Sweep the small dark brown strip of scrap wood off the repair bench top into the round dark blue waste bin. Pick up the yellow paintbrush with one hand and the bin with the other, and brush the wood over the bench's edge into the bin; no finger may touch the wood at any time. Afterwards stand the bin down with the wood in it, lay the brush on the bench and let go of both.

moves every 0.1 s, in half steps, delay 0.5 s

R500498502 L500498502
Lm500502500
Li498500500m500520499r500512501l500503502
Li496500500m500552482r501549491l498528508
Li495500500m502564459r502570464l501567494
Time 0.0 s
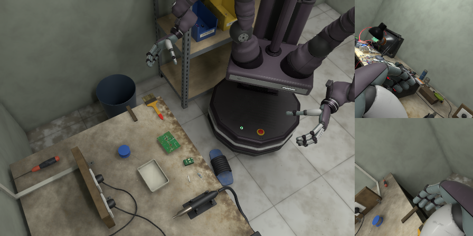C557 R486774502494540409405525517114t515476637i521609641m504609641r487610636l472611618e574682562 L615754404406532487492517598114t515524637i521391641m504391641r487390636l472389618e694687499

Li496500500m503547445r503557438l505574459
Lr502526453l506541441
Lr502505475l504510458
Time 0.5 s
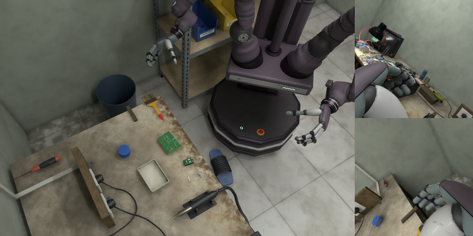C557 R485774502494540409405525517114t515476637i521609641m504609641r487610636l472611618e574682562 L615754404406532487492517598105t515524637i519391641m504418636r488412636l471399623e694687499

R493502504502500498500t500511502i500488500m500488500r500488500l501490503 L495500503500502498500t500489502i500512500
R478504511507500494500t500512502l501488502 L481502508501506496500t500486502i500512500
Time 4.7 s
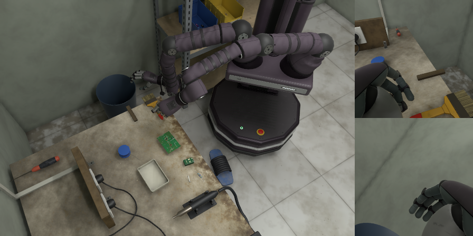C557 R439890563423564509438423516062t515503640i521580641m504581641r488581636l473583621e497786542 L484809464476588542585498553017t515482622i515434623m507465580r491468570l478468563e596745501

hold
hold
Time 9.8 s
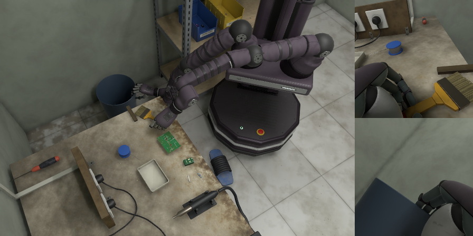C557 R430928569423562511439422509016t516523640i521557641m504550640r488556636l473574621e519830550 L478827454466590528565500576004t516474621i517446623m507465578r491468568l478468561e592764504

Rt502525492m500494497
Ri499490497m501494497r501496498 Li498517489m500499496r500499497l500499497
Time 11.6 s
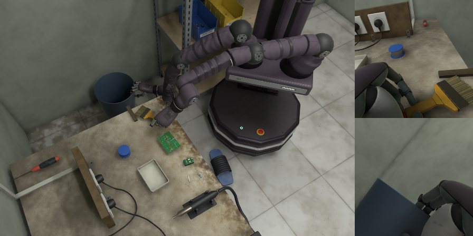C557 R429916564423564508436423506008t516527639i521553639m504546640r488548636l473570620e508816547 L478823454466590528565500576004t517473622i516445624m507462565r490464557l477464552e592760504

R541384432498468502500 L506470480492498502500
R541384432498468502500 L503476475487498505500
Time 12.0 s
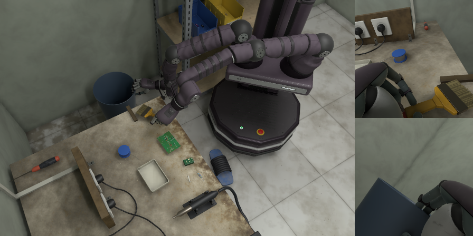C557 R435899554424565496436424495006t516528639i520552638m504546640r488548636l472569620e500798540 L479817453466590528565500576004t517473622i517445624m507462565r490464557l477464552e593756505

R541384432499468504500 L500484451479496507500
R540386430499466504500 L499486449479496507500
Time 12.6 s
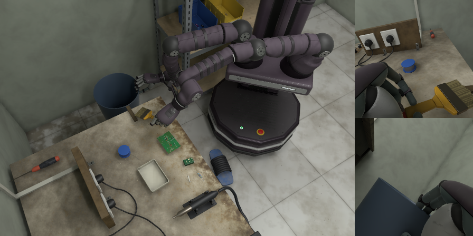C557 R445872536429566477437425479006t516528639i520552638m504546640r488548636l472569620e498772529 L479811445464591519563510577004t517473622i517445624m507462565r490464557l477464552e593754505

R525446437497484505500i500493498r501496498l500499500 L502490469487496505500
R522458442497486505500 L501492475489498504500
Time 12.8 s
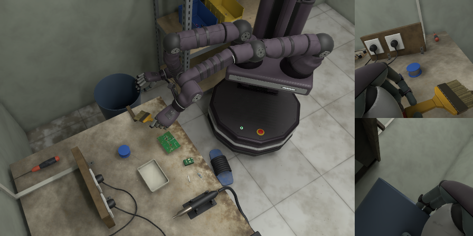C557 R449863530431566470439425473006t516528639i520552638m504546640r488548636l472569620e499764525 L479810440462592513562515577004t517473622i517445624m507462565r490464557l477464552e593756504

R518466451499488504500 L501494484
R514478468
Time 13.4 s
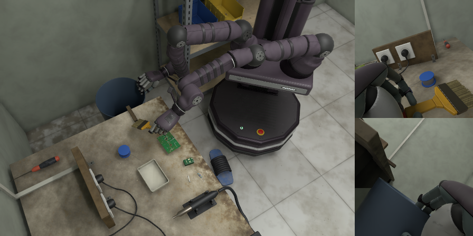C557 R455848515438567459444426463006t516528639i521552639m504546640r488548636l472569620e504747518 L478808430458591500559528576004t517473622i517445624m507462565r490464557l477464552e593760502

hold
hold
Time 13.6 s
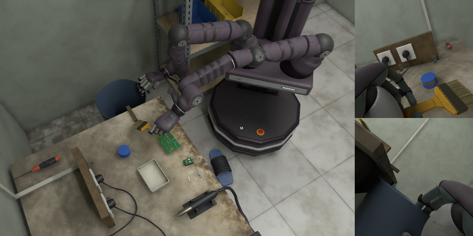C557 R456847512439567458445426461006t516528639i521552639m504546640r488548636l472569620e506744517 L478808429458591499559529575004t517473622i517445624m507462565r490464557l477464552e593761501

hold
hold
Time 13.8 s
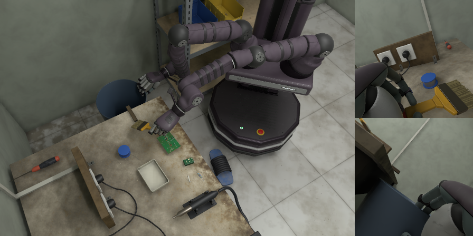C557 R457846511439567458445426461006t516528639i521552639m504546640r488548636l472569620e506744516 L478808429458591499559529575004t517473622i517445624m507462565r490464557l477464552e593761501

L503510503496502499500
L503526505493506495500
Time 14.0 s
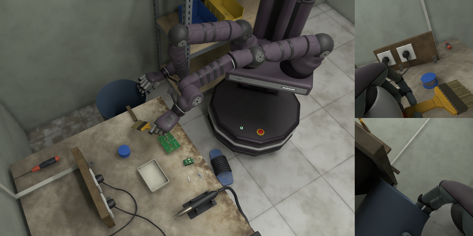C557 R457846511439566457446425462006t516528639i521552639m504546640r488548636l472569620e506744516 L478808429458591499559529575004t517473622i517445624m507462565r490464557l477464552e593761501

L499542513493510495500
L492544522495512497500
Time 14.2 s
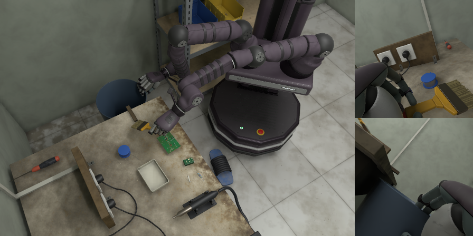C557 R457846511438566457446425462006t516528639i521552639m504546640r488548636l472569620e506745516 L478808429458591499559529575004t517473622i517445624m507462565r490464557l477464552e593761501

L483536536500510502500t499494498i502510495
L474526549506508507500
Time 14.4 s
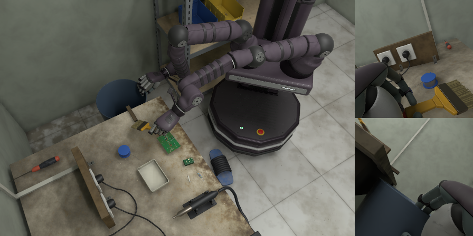C557 R457846511438566457446425462006t516528639i521552639m504546640r488548636l472569620e506745516 L478808429458591499559529575004t517473622i517445624m507462565r490464557l477464552e593761501

L469520556509506512500
L467514558509506514500
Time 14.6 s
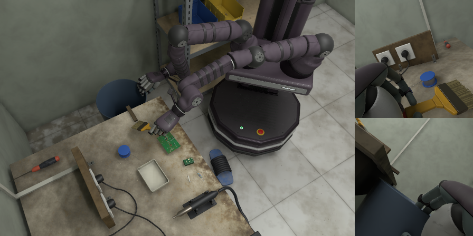C557 R457846511438566457446425462006t516528639i521552639m504546640r488548636l472569620e506745516 L478810430459591497561530574004t517473622i517445624m507462565r490464557l477464552e593762501

L468512560509506514500
L469510558511506514500
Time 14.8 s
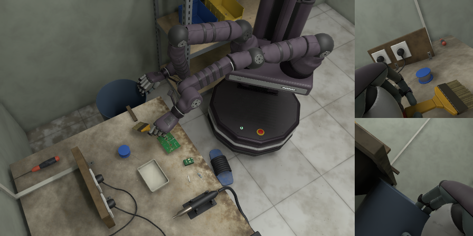C557 R457846511438566457446425462006t516528639i521552639m504546640r488548636l472569620e506745516 L477814431460592498564530571004t517473622i517445624m507462565r490464557l477464552e593764501

L478494541
L489478523
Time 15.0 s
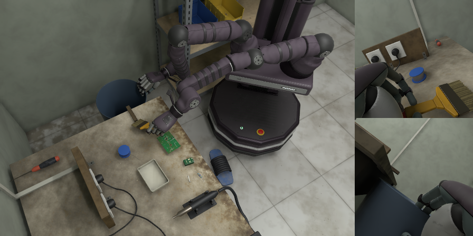C557 R457846511438566457446425462006t516528639i521552639m504546640r488548636l472569620e506745516 L474817435458591500565530570004t517473622i517445624m507462565r490464557l477464552e592766501

Rt501524491i499494498m500494496l500499500 L498472509
hold
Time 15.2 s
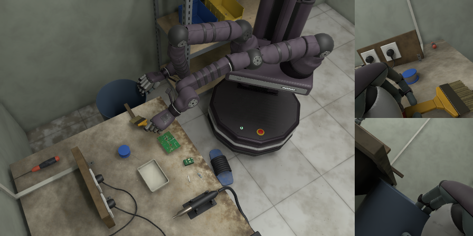C557 R457846511438566457446425462006t516528639i521552639m504546640r488548636l472569620e506745516 L471818440454589503565531570004t516473622i517445624m507462565r490464557l477464552e592768502

L504490501
hold
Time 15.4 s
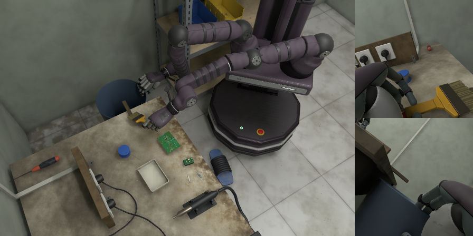C557 R457846511438566457446425462006t516528639i521552639m504546640r488548636l472569620e506745516 L468819445451587506565531570004t516473622i517445624m507462565r490464557l477464552e592769504

hold
hold
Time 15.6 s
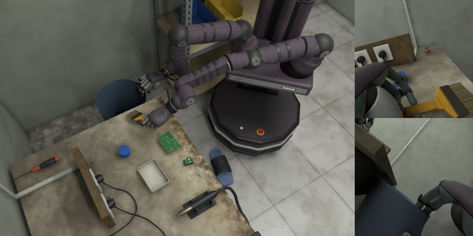C557 R457846511438566457446425462006t516528639i521552639m504546640r488548636l472569620e506745516 L467817447450586508565531570004t516473622i517445624m507462565r490464557l477464552e592769504

R497502515497502505500 L507496503502500500500
R490512531497506505500 L509496504504500499500
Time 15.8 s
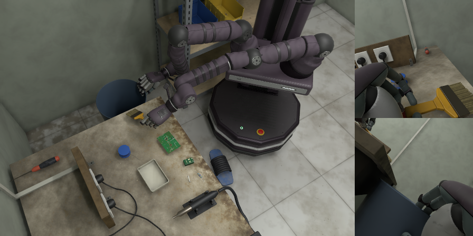C557 R457846511438566457446425462006t515529639i521553639m503546640r488548636l472569621e506745516 L467816447450586508565531570004t516473622i517445624m507462565r490464557l477464552e592769504

R483526553497510505500t501522493i500492498l500499500 L514494507505500497500
R477538566497516505500 L517494511509498494500
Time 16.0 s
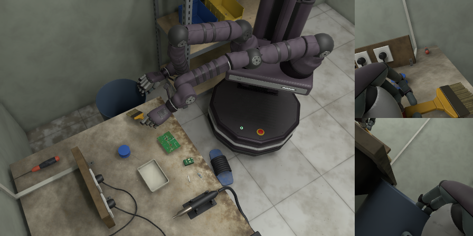C557 R457846511438566457446425462005t516530638i521553639m503546640r488548636l472568621e506745516 L467816447450586508565531570004t516473622i517445624m507462565r490464557l477464552e592768504

R474552571497520505500 L521494514512498491500
R472566571497524505500 L526494517514498489500
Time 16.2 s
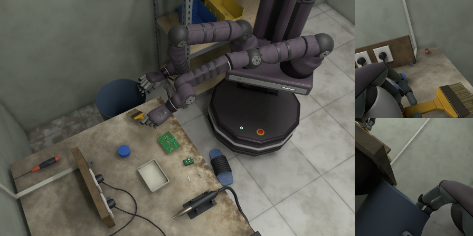C557 R457846511438566457446425462005t516530638i521553639m503546640r488548636l472568621e506745516 L467816447450586508565531570004t516473622i517445624m507462565r490464557l477464552e592768504

R468582570499528504500 L530494518516498486500
R466596571498532502500 L531492520517498486500
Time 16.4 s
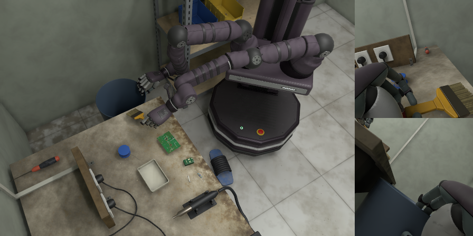C557 R456848514438566458446425463005t516530638i521553639m503547640r488548636l472568621e505746517 L467816447451586509565530570004t516473622i517445624m507462565r490464557l477464552e592768504

R462604570497534503500 L531494520519498486500t501493497i502511493
R462608570497534505500 L530496516519498486500t501491497i502513492
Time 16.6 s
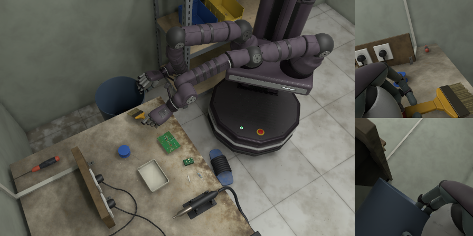C557 R453851520436565460444424466005t515529638i521553640m503546640r488548636l472568621e503750519 L469816448452587511565527571004t516473622i517445624m507462565r490464557l477464552e591766505

R461608568497534505500 L526500515517498486500t501492497i502512493
R461610568499534504500 L521502510516498486500t500494498i501511494
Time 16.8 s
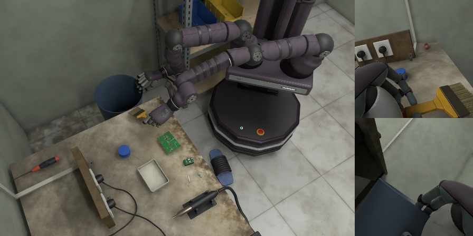C557 R451857525433565464442424470005t515529639i521553640m503546640r488548636l472568621e501755522 L471816449455588514565522573004t516473622i517445624m507462565r490464557l477464552e591763505

R461610568499534504500 L516504509512498489500i502510494
R461610568499534504500 L514506507
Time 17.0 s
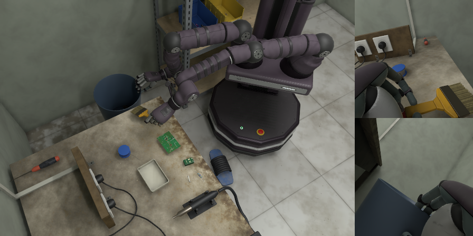C557 R448865531431565470440424475005t515529639i521553640m503546640r488548636l472568621e499763525 L473815451458589518565516574004t516473622i517445624m507462565r490464557l477464552e592760506

R461608568499534504500 L512508508
R461608568498532502500 L512510508502500500500
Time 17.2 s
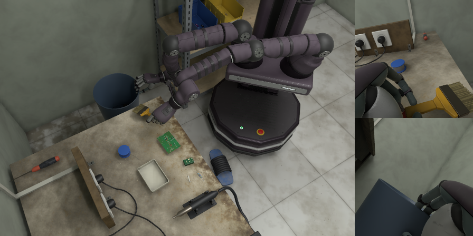C557 R444875537428565476438424482006t515529639i521553640m503546640r488548636l472568621e498771528 L475815452461589522565509575004t517473622i517445624m507462565r490464557l477464552e592757506

R461606566498532502500i499492497m501494496l501498500 L509516506
R464600563499530504500 L509518504
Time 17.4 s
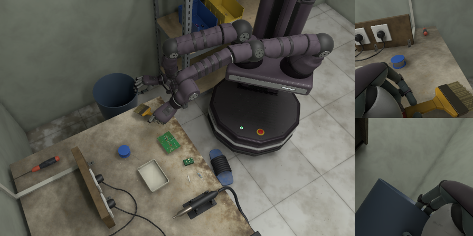C557 R441884543426565483436424488006t515529639i521553640m503546640r488548636l472568621e497779532 L477816453464590526565504576004t517473622i516445624m507462565r490464557l477464552e592757505

R474584551499526504500 L505518503
R484566538501520504500 L505518503
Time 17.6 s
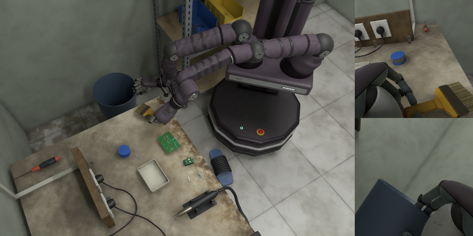C557 R437893548425565489435424494006t515529639i521553640m503546640r488548636l472568621e498788536 L478817454466590528565501576004t517473622i517445624m507462565r490464557l477464552e592758505

R493552526501512504500 L504520501
R500544518501508504500 L504520501
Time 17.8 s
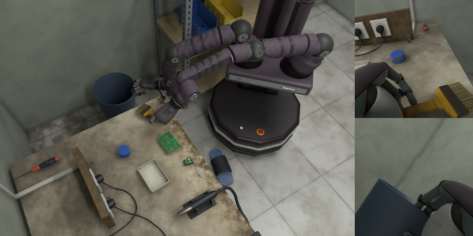C557 R434903554424565496435424500005t515529639i521553640m503546640r488548636l472568621e500797540 L478818454466590528565501576004t517473622i517445624m507462565r490464557l477464552e592757505

R505540515 L504520501
R507538513 L502518502
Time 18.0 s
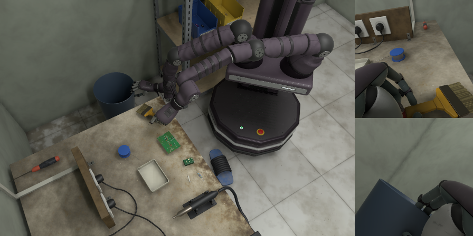C557 R431911560424565502435424506005t515529639i521553640m504546640r488548636l472566621e502805544 L479819454466590528565500576004t517473622i517445624m507462565r490464557l477464552e592756506

R508536510501502504500 L502516502
R508532510 L502514502
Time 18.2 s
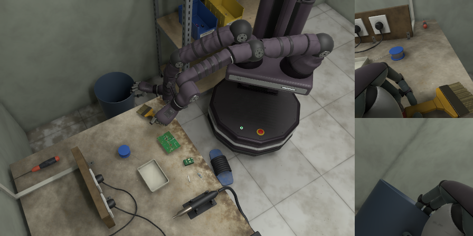C557 R429917563424565506435424510005t515529639i521553640m504546640r488547635l473566621e506812546 L479821455466590528565500576004t517473622i517445624m507462565r490464557l477464552e592757506

R508520509501502504500 L502508502
L502504502
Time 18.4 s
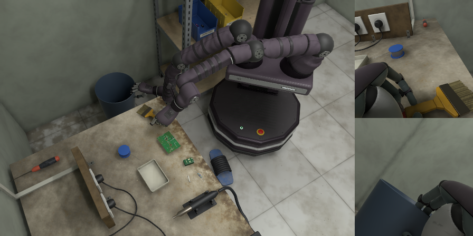C557 R429921565425565507436424512005t515529639i521552640m504546640r488547635l473566621e509817547 L479823455466590528565500576004t517473622i517445624m507462565r490464557l477464552e592758506

hold
R502500502
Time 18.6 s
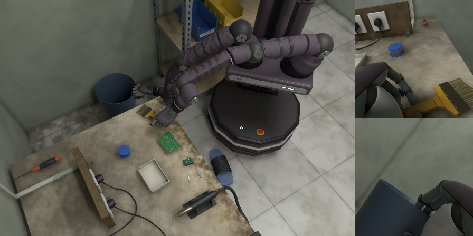C557 R430925566425565508436424512005t515529639i521552640m504546640r488547635l473566621e511821548 L479825455466590528565500576004t517473622i517445624m507462565r490464557l477464552e592759506

hold
hold
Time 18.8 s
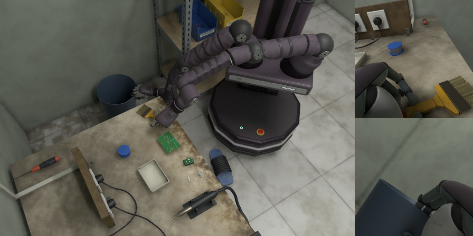C557 R430928567425565508436424512005t515529639i521552640m504546640r488548636l473566621e514825549 L479826455466590528565500576004t516473622i517445624m507462565r490464557l477464552e592760505

R500502500502500500500t500511497i499496499m500497498r500498499 Lt500497499i500505498
Rt500499500i500499500m500499500r500499500 Lt500499500i500501500
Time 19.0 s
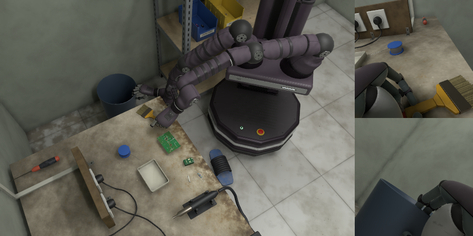C557 R430928567425565508436424513005t515530638i521553640m504546640r488548635l473566621e515827549 L479826455466590528565500576004t516473622i517445624m507462565r490464557l477464552e592760505

Rt500498500i500502500m500502500r500502500l500502500 Lt500502500i500498500
R504502501t500496500i500504500m500504500r500504500l500504500 Lt499505500i500496500
Rt500490501i500510500m500513500r500511500l500509500 Lt499510500i499489499m500501504r500502503l500501502
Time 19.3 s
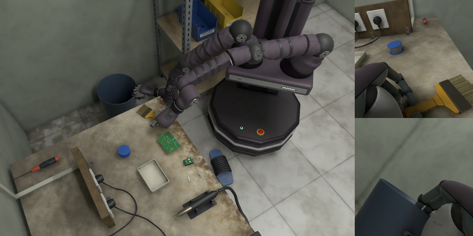C557 R430928567425565508436424512005t515530638i521553640m504547640r488548636l473566621e516827549 L479826455466590528565500576004t516473622i517445624m507462565r490464557l477464552e592760505

Rt500475501i500523500m500526500r500527500l500522499 Lt499510501i499488499m500501507r500502506l500502505
Rt500480501i500521500m500520500r499522501l501520499 Lt500505499i499493499m500501507r501502506l500502505
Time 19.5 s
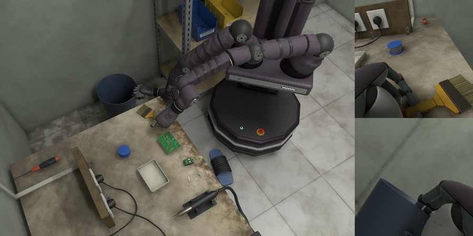C557 R430928567425566509435425512005t515530638i521554640m504547640r488548636l473566621e515827549 L479826455466590528565500576004t516473622i517445624m507462565r490464557l477464552e592761505

Rt500490500i500511500m500515500r500512500l500510500 Lt500501499m500500507r501501507l501501505
Rr500505499l500496500 Lm500501507r500501506l501502505
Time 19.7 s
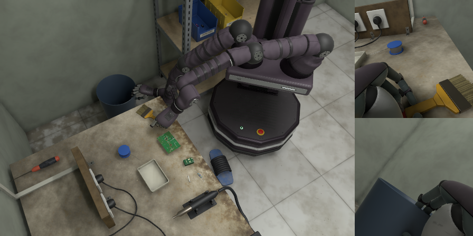C557 R430928567425566509435425512009t515528638i521555640m504548640r488550636l472568621e515826549 L479826455466590528565500576007t516474622i517443624m507462565r490464557l477464552e592761505

Rl500494501 Lm500501506r500501505l501502504
R502488500l500493500 L502490502r500501503
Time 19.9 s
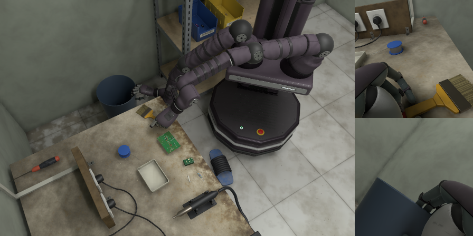C557 R430929567425566509435425512023t515522639i521562640m504557640r488557636l472574621e516827549 L479826455466590528565500576016t515481622i516437624m507463568r490465559l477465553e592761505

R500474500 L504476501l500500501
R500454500 L504458501l500500501
